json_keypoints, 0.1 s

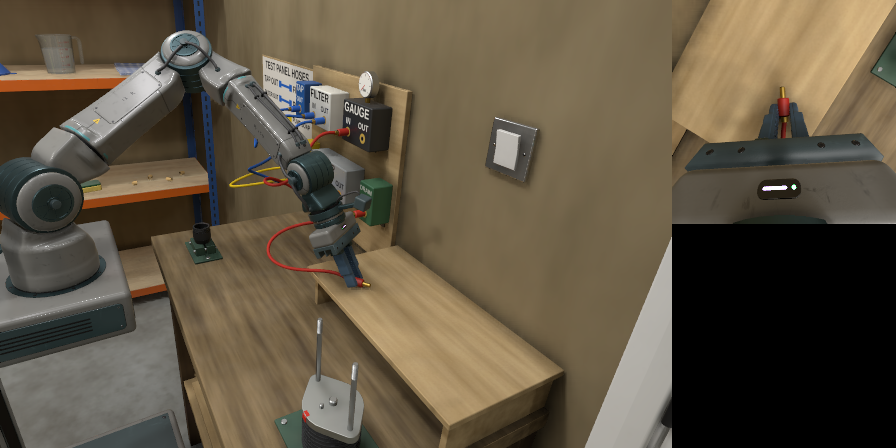R 558 -266 105, 25 -38 -89, -83 -55 0, 15. Camera 127 -888 582, 47 77 -43, 86 -51 5
{"arm": {"points": [527.4, -220.4, 212.0, 572.5, -256.2, 105.2, 543.0, -275.8, 105.2]}}

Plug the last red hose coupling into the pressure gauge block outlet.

{"arm": {"points": [529.9, -222.1, 214.5, 568.9, -261.9, 107.7, 552.2, -273.0, 107.6]}}
